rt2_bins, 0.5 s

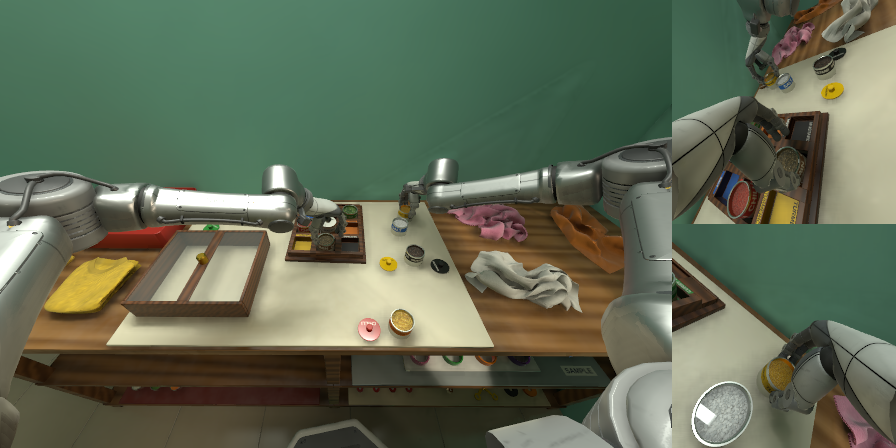R 740 -375 50, 0 0 -100, 100 -6 0, 47, tips 14 20 134, 26 84 135, 7 84 135, -11 43 68. L 607 -66 93, -1 -1 -100, -45 89 -1, 60, tips 12 -13 134, 26 -89 136, 7 -88 135, -11 -46 62. Base. Camera 139 -14 564, 74 -12 -67, -16 -99 0

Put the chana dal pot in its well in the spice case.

0 126 134 153 128 127 133 175 128 129 128 128 126 127 128 126 128 128 129 124 49 87 130 128 127 128 80 128 129 128 128 126 128 128 126 128 128 129 132 128 128 128
